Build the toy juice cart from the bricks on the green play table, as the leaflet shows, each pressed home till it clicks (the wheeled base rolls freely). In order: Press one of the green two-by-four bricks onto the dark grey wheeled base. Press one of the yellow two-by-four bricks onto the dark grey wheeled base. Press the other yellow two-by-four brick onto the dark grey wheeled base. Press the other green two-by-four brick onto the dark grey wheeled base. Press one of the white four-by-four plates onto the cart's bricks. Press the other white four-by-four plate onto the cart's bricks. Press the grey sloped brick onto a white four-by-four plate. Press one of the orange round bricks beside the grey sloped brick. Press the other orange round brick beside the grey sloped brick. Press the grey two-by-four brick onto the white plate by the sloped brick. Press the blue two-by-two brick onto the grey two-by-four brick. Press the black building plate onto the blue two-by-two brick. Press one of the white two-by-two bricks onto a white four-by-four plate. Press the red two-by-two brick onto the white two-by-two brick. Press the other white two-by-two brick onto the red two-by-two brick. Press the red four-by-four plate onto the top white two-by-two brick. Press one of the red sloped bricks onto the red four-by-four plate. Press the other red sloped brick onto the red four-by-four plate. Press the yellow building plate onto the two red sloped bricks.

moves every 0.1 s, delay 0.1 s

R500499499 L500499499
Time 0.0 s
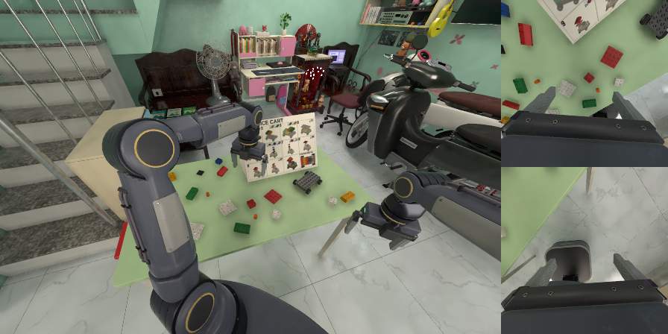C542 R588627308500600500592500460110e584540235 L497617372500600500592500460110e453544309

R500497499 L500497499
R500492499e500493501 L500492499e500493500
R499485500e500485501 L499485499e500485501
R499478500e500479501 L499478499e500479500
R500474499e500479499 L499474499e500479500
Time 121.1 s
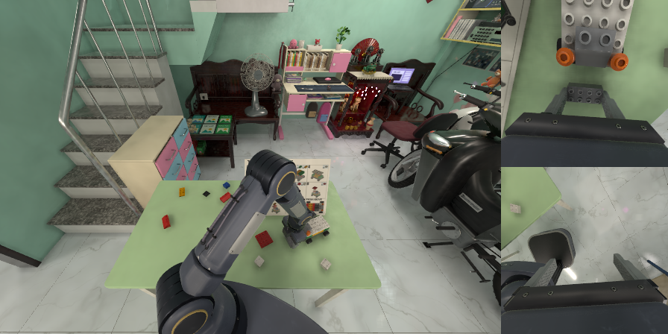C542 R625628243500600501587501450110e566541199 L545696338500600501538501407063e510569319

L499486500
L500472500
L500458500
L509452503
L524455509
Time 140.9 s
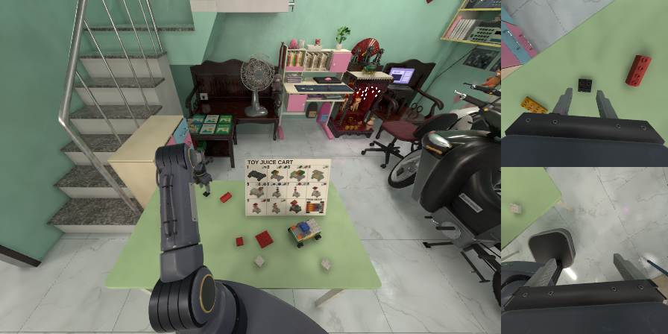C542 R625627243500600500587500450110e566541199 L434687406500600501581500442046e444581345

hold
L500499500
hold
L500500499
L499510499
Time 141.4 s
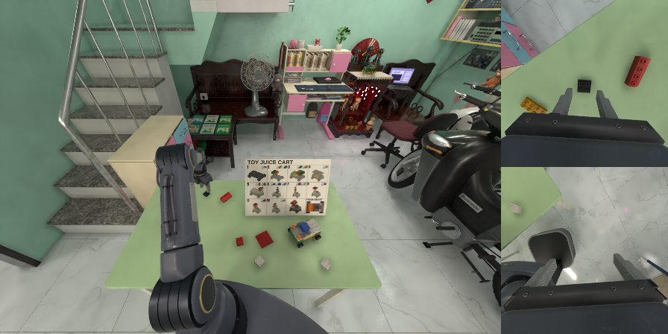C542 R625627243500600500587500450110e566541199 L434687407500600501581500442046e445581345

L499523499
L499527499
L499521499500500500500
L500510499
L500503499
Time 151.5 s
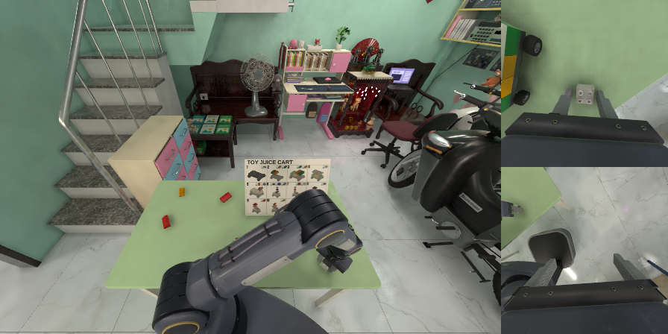C542 R625628244500600501587501450110e566541199 L577696312500600500567500425045e531577296

hold
hold
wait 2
L499498499
L499490499
L501480502
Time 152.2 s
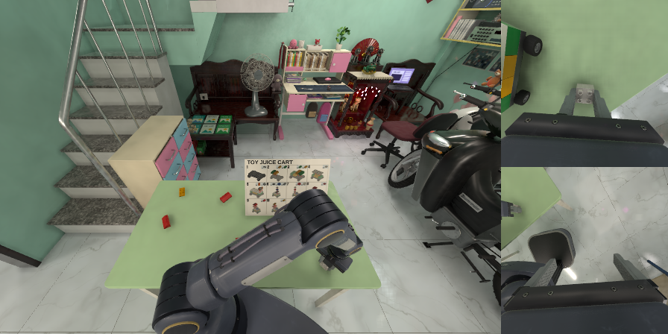C542 R625628243500600501587501450110e566541199 L577695312500600500567500425031e530576296

L508473517500504500500
L515470534500508500500
L514471547500511500500
L507473550500513500500
L492475553500514499500
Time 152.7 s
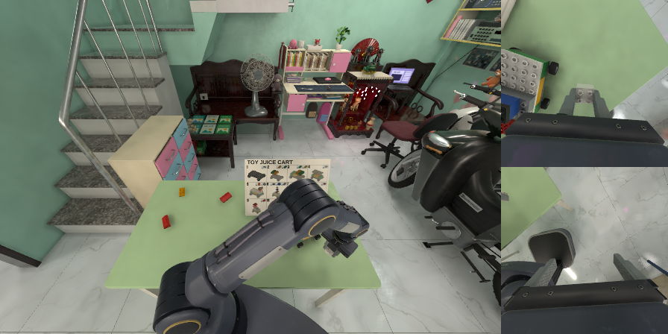C542 R625628244500600501587501450110e566541199 L583682327500600500557500418031e525574305

L477481549500514499500
L468490540500512500500
L468500529501509500500e484494515
L480508515501505500500
L489511507
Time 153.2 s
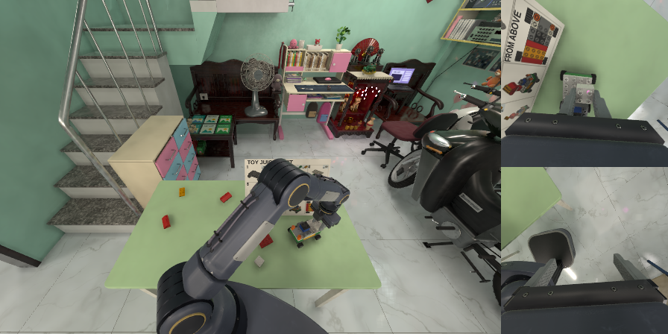C542 R625627243500600501587501451110e566541199 L571677347500600500539500408031e516572315

L497508501
L498502500500500500500
hold
hold
L499501500
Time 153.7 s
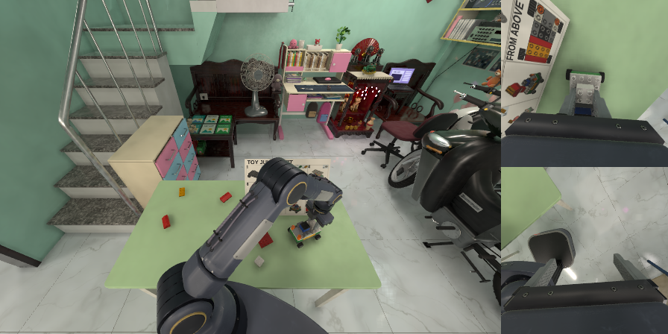C542 R625627243500600501587501450110e566541199 L570679348500600500538500408031e516572316

L499503500
L499504500
L499503499
L499503499
L499504499
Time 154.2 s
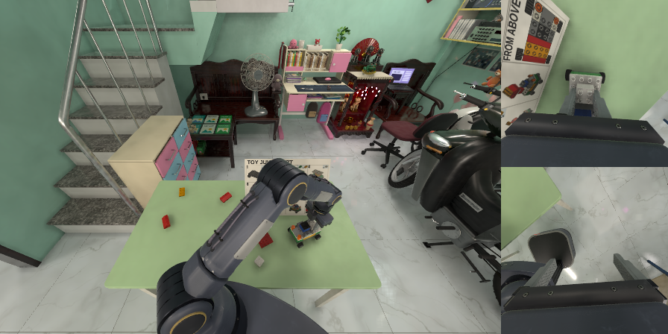C542 R625627243500600501587501450110e566541199 L570681348500600500538500408031e517573317

L499507499
L499511499
L498510499
L497508499
L497505499
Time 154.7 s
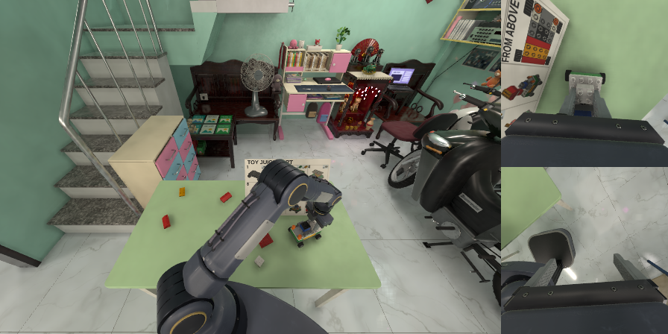C542 R625628244500600501587501450110e566541200 L570682349500600500538500408031e518574317

L497502499
L497501499
L498501499
hold
hold
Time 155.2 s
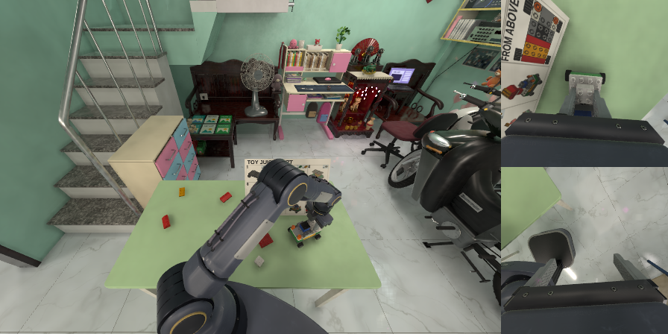C542 R625627243500600501587501450110e566541199 L570682348500600500538500408031e517574317

hold
hold
L498501499500500500515
hold
hold
hold
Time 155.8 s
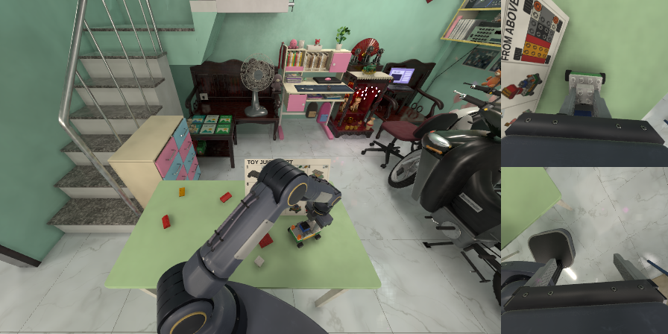C542 R625627243500600501587501450110e566541199 L570682348500600500538500408043e517574317

hold
hold
L499493500
L499483500
L497470499
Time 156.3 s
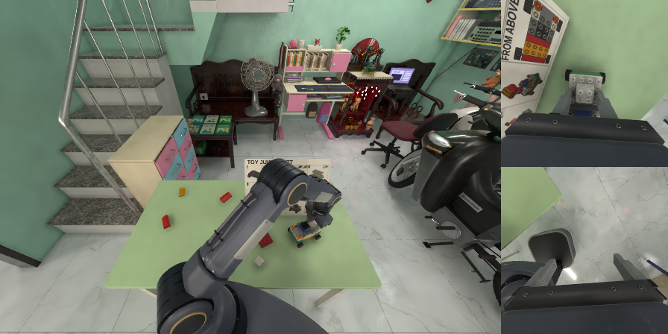C542 R625627243500600501587501450110e566541199 L570678348500600500538500408046e516572316

L491459498500501500500
L476462496500502500500
L455481493499503500500
L442499492499503500500
L438507491500503500500
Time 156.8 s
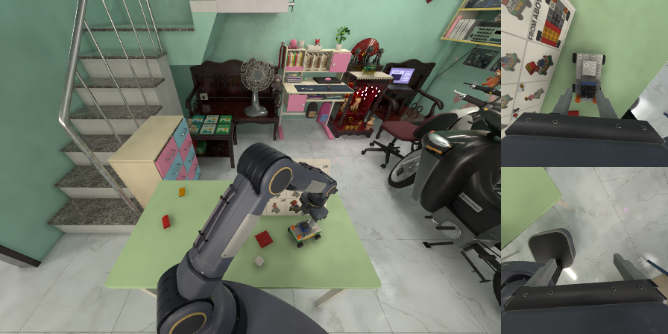C542 R625627243500600501587501450110e566541199 L551667345501600500534500406046e502558314

L437511490500503501500
L437513490500503501500
L437514491500504500500
L438515491500504500500
L440515491500503500500
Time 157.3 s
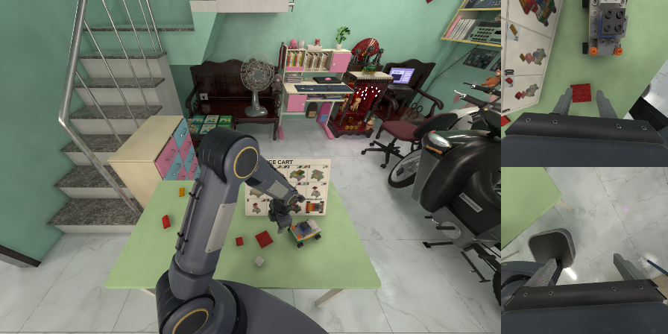C542 R625627243500600501587501451110e566541199 L522674341501600500529500404046e486550315

L440516490500503501500
L439518490500503501500
L440520491500504500500
L448520492500503500500
L460518494500502500500
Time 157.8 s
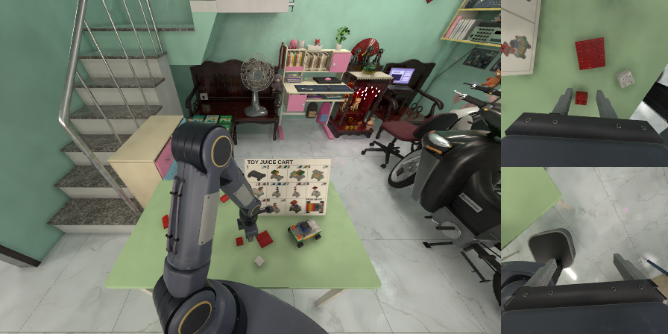C542 R625627243500600501587501450110e566541199 L491684336500600500523500403046e474551320

L477512496
L489506498
L497501499
hold
hold
hold
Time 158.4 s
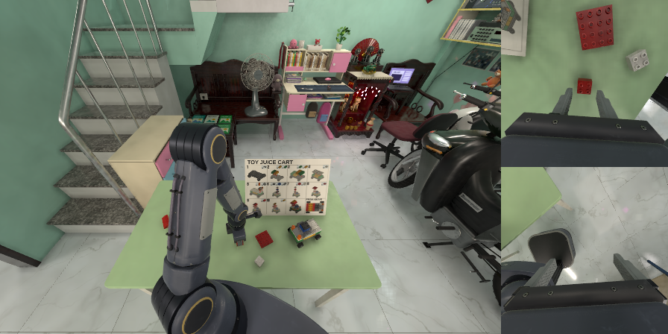C542 R625627243500600501587501450110e566541199 L486687336500600500523500403046e473552322

hold
L500500500
hold
L500500499
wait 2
L499511500
L499522500
L499523500
L500516500500500500500
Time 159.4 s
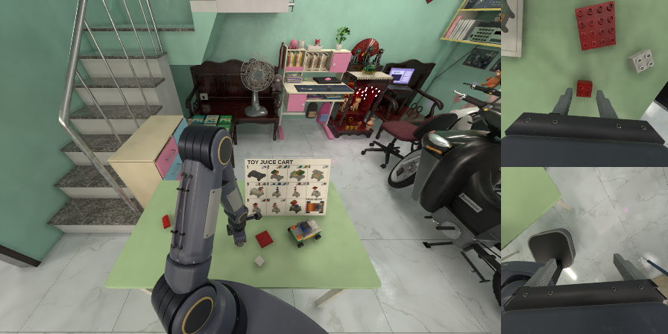C542 R625627243500600501587501450110e566541199 L486693336500600500522500403046e478558328

L499508499
L499502499
hold
hold
L500499499500500500474
hold
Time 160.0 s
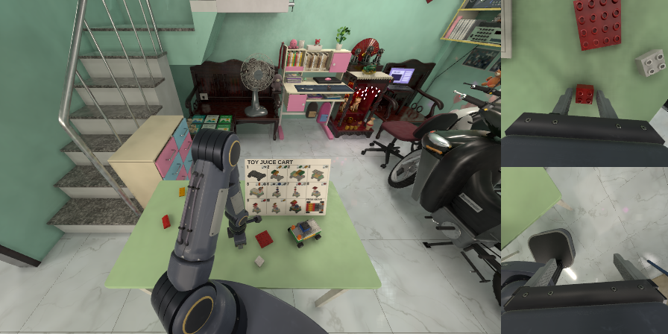C542 R625627243500600501587501450110e566541199 L486696336500600500522500403046e480560329

L499500500
L499500500
hold
hold
L501494499
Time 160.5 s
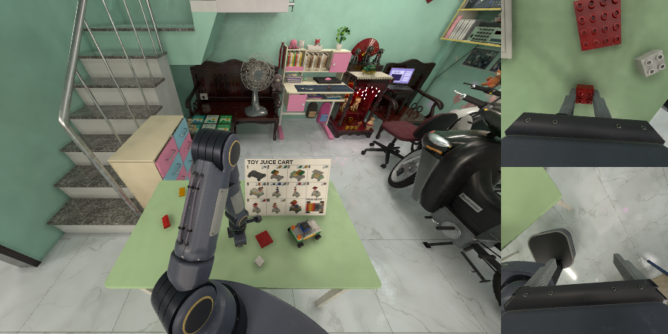C542 R625627243500600501587501450110e566541199 L486696336500600500522500403031e479560329

L503484500
L514474502500499500500
L533467505500498500500
L549465507500498500500
L556468507500497500500
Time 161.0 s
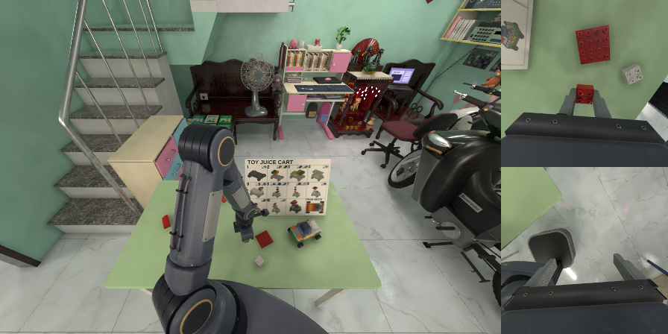C542 R625627243500600500587500450110e566541199 L499683338500600500525500403031e478551320

L560471508500497500500e521493483
L560474508500497500500
L561476509500496499500
L561479509500496499500
L562481509500497500500
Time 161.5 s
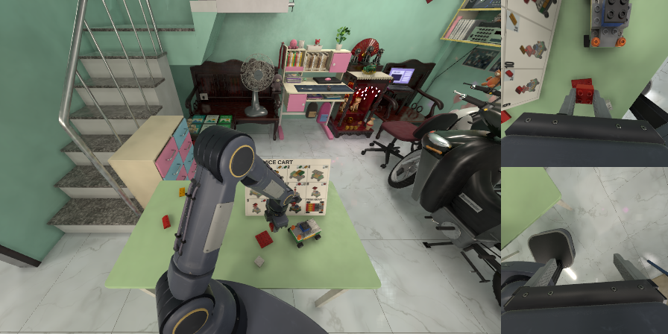C542 R625628243500600500587501450110e566541199 L531670343500600500531500405031e490551314

L563482509500497500500
L565486509500496499500
L564493509500496499500
L556504508501497499500
L543519506501498499500
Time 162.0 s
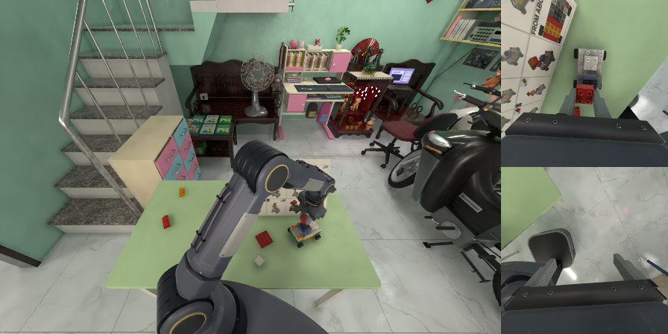C542 R625628243500600501587501450110e566541199 L563665347499600500537500407031e508562314

L526526503501498499500
L510523502
L501515501
hold
hold
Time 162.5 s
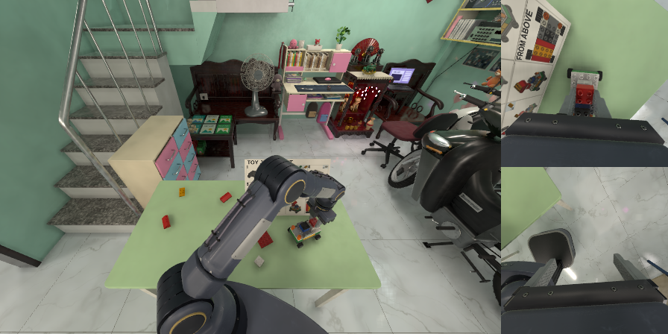C542 R625628243500600501587501450110e566541199 L570675348500600500538500408031e515570315

L499499500
hold
L499500500
L498502500
L498503500
hold
L499502499
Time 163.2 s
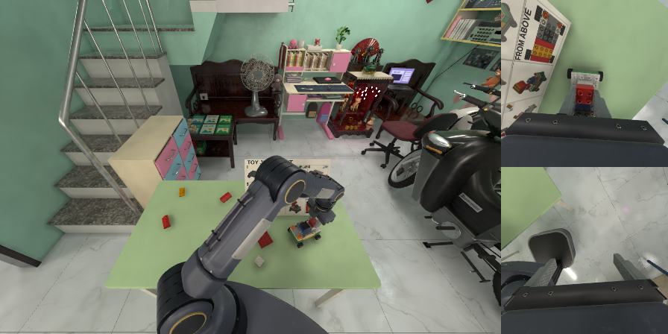C542 R625628243500600501587501450110e566541199 L570676348500600500538500408031e515571316

L499503499
L499506499
L498510499
L498512499
hold
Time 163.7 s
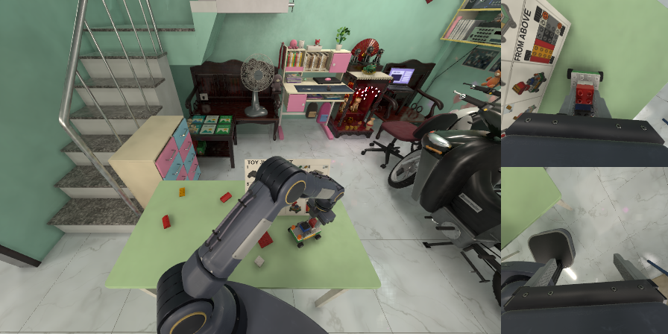C542 R625628244500600501587501451110e566541200 L571676349501600501538500408031e516572316

L497510499
L497502499
L497501499499500501500
L498500499
L498500499
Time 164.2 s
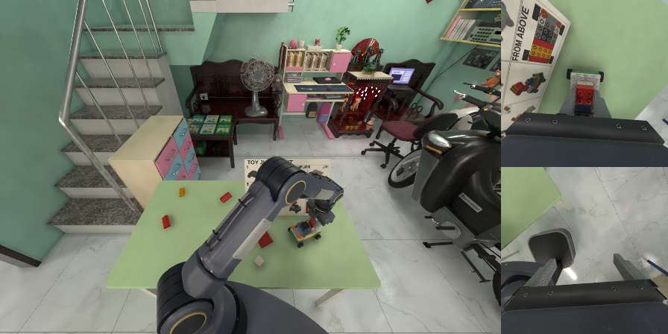C542 R625628243500600501587501450110e566541199 L570677348500600500538500408031e516572316

hold
hold
hold
L499500499500500500515
hold
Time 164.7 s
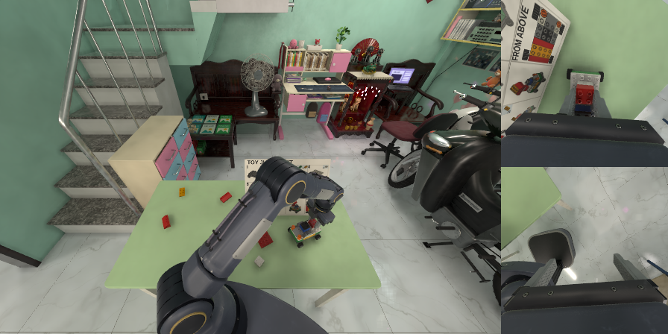C542 R625628243500600501587501450110e566541199 L570677348500600500538500408031e516572316

hold
hold
hold
hold
hold
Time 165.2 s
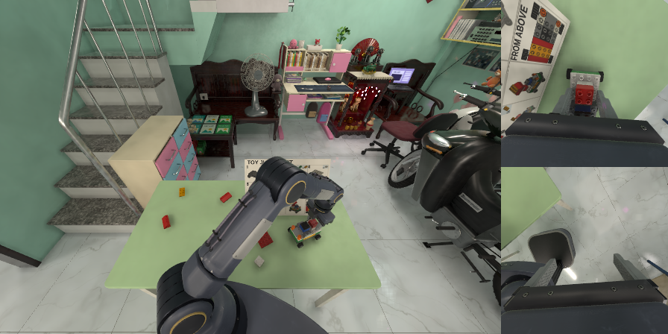C542 R625628243500600501587501450110e566541199 L570677348500600500538500408046e516572316

L498492500
L498481500
L488472493500506500500
L470470483500516500500
L453478475500524500500
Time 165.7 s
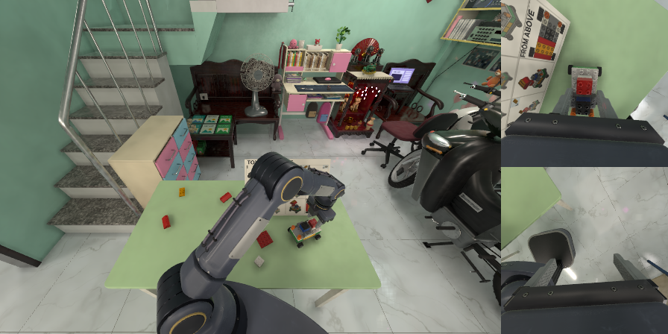C542 R625628243500600501587501450110e566541199 L565668345500600500529500404046e509563314

L444495471500528500500
L440509468499531500500
L442516468499530501500
R499499500 L441520467500530501500
L443522469500529500500
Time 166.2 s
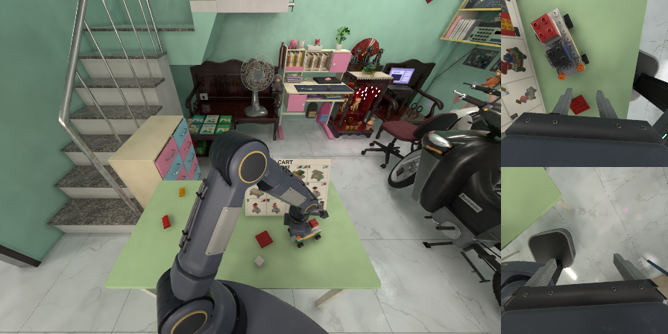C542 R625628244499600501587501450110e566541199 L533673328500600500472501404046e491551313

L443525469500529500500
L443528469500529500500
L452527473500525500500
L464524480499518501500
L479516488499510501500
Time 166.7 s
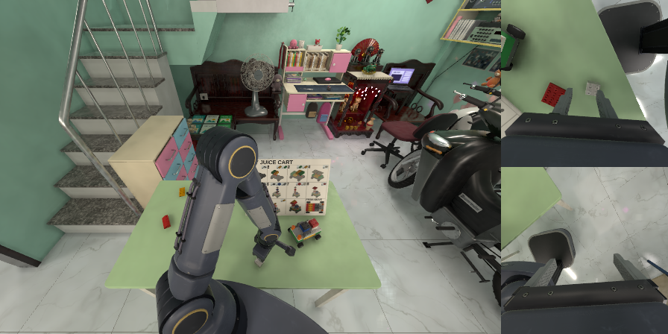C542 R625628244500600501587501450110e566541200 L510686315500600500434500425046e490551314

L491507495500504500500
hold
L499499500
hold
L499507500
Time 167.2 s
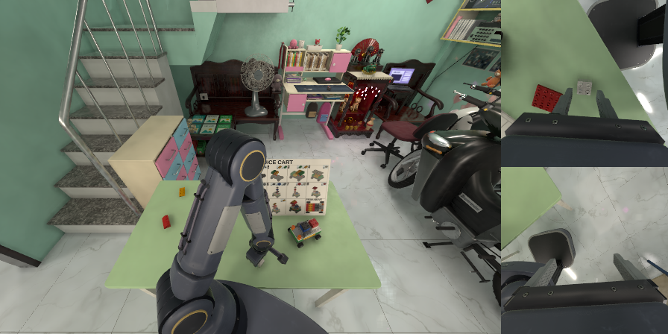C542 R625628244500600501587501450110e566541199 L508687314500600500433500426046e492552313

L499519501
L499523501
L499519500
L499511500
hold
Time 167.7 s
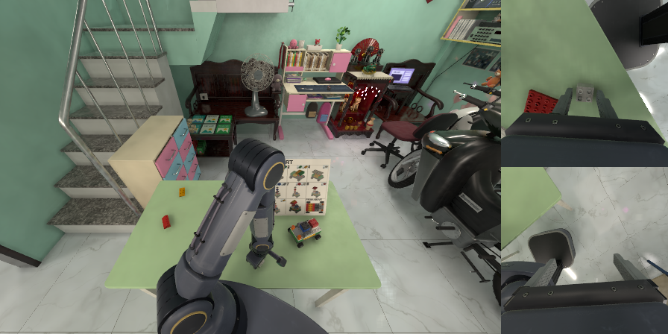C542 R625628244500600501587501450110e566541199 L508696315500600500433500426046e503559315

hold
L499499499500500500474
hold
hold
hold
hold
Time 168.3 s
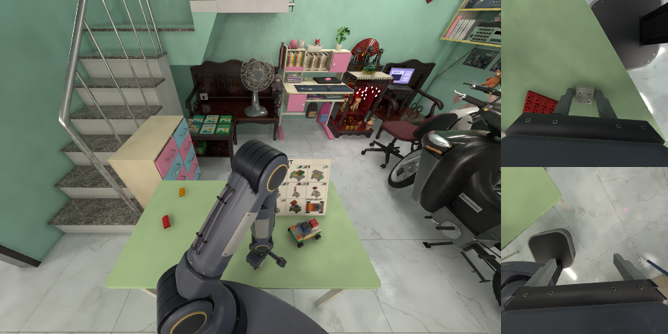C542 R625628244500600501587501450110e566541199 L508696315500600500433500426031e504559315

hold
hold
L500493500
L500483500
L511473506500494500500
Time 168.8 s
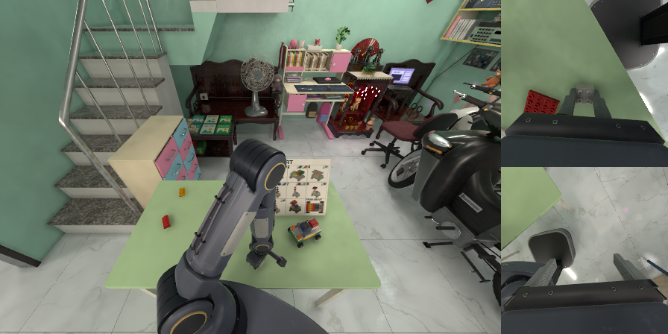C542 R625628244500600501587501450110e566541199 L508693315500600500433500426031e500557314

L528468515500485500500e466482500
L542467523500478500500
L549467526500475500500
L550470527500474500500
L552471528500473500500
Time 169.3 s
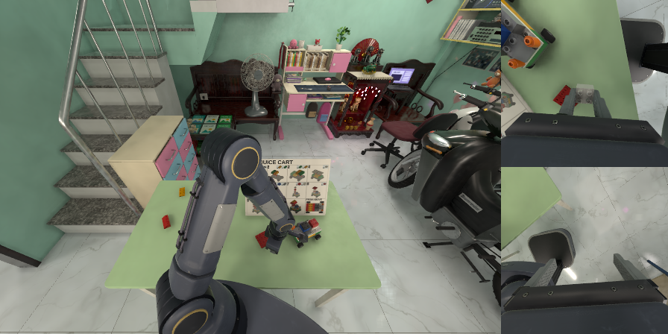C542 R625627244500600501587501450110e566541199 L529676326500600500465500406031e490551314

L552473528500472500500
L552475528501472499500
L553479529501472499500
L554482530500472499500
L549492527500474500500
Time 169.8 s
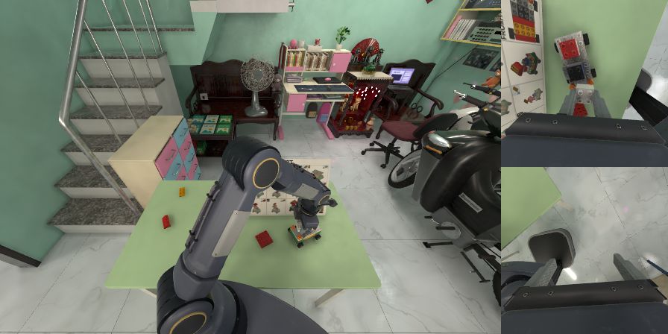C542 R625628244500600501587501450110e566541199 L557664341500600499515500401031e503558313

L542504523501478500500
L529513516501485499500
L514516508501492499500
L503512503
hold
